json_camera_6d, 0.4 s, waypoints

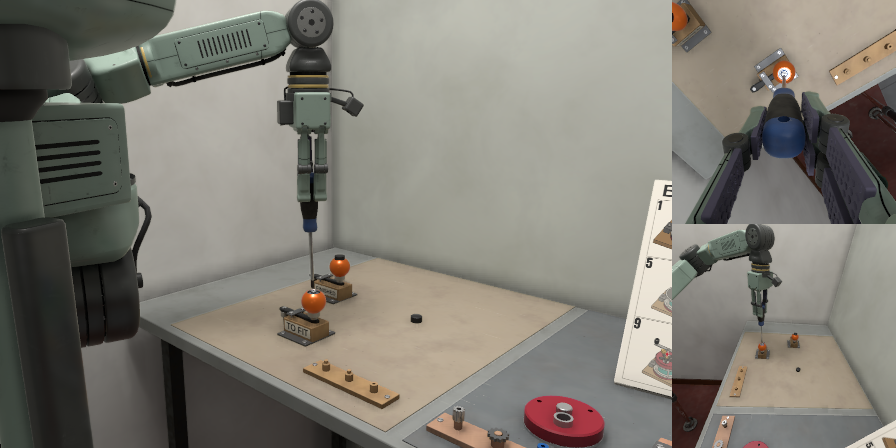R -42 -58 933, 0 97 22, 23 22 -95, 29. Camera 409, 0 -97 -22
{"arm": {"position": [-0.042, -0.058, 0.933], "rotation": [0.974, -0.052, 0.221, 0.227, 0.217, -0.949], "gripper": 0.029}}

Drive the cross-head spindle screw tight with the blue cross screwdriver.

{"arm": {"position": [-0.040, -0.057, 0.930], "rotation": [0.417, -0.204, 0.886, 0.909, 0.090, -0.407], "gripper": 0.020}}
